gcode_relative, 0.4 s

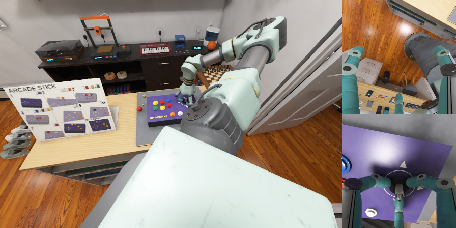R 213 -571 73, 0 0 -100, -96 -27 0, 34, tips 0 -25 133, 22 12 133, -21 12 132. L 403 206 472, 0 0 -100, 0 -100 0, 142, tips 0 82 147, 71 -41 147, -71 -41 147. Base. Head -62 52. Camera 59 -69 606, 28 -55 -79, -89 -46 0

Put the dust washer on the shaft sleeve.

T1 G91 G1 X-0.3 Y-0.6 Z-0.3 A-0.3 B-0.1 C0.0 S19.0
